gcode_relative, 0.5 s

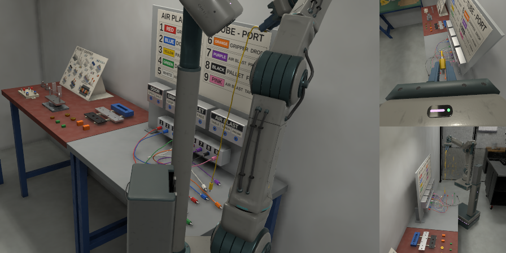R 165 445 1546, -40 65 -64, 85 52 0, 15. Base. Camera -142 -636 1686, 9 91 -40, 99 -6 8

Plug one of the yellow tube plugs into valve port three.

G91 G1 X27.0 Y48.9 Z0.4 A1.0 B0.8 C-10.4 S0.0
